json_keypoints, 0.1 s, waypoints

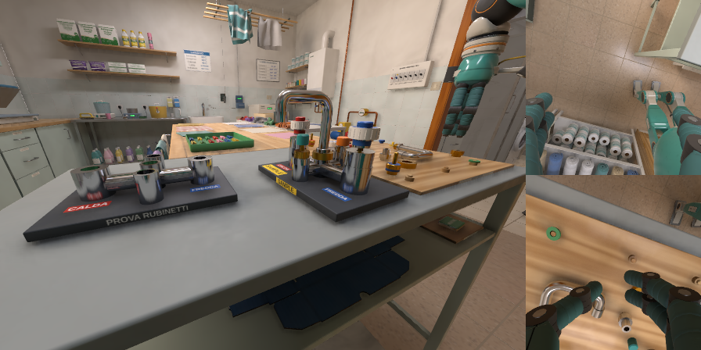R 248 -682 962, 1 4 -100, -14 99 3, 24, tips 0 -21 146, 12 20 147, -12 20 146. L 301 380 1116, 0 0 -100, 0 -100 0, 126, tips 0 75 145, 12 -74 147, -12 -74 147. Base. Head -38 20. Camera 176 -57 1009, 74 -58 -34, -62 -79 0
{"right": {"points": [247.6, -686.5, 1082.3, 251.3, -703.7, 961.6, 245.3, -660.6, 963.1], "thumb": [0.0, -20.8, 145.5], "index": [11.5, 19.8, 146.9], "middle": [-11.5, 20.1, 146.5]}, "left": {"points": [300.2, 379.9, 1236.4, 300.7, 307.1, 1116.2, 300.8, 453.2, 1116.5], "thumb": [0.0, 75.1, 145.4], "index": [11.5, -74.0, 146.6], "middle": [-11.5, -74.0, 146.6]}, "base": [0.0, 0.0, 0.000], "head": [-0.665, 0.349]}

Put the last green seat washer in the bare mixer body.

{"right": {"points": [230.7, -710.9, 1064.5, 234.4, -729.2, 944.1, 228.8, -687.2, 945.0], "index": [11.5, 19.7, 147.0], "middle": [-11.5, 18.8, 146.4]}, "left": {"points": [301.0, 380.2, 1236.4, 300.9, 307.1, 1116.4, 301.0, 453.2, 1116.4]}, "base": [-0.3, -0.3, 0.000], "head": [-0.662, 0.348]}
